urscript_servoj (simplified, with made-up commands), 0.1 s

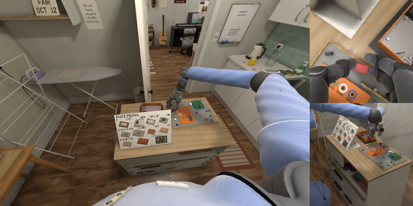R joints 79 46 -96 91 -72 11 104, 737 -249 122, -19 29 -94, 85 52 -1, 19, tips 0 -22 176, 15 15 175, -15 24 179. Torso joints 873. Base. Camera 137 -19 869, 68 -9 -73, -13 -99 0
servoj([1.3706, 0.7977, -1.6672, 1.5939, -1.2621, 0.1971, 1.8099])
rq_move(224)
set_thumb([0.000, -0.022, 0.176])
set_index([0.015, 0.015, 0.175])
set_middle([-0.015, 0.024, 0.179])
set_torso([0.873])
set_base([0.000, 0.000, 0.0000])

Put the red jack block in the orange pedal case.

servoj([1.4206, 0.7748, -1.7239, 1.6383, -1.2194, 0.1333, 1.6259])
rq_move(249)
set_thumb([0.000, -0.016, 0.174])
set_middle([-0.015, 0.014, 0.176])
set_base([0.000, 0.000, -0.0004])
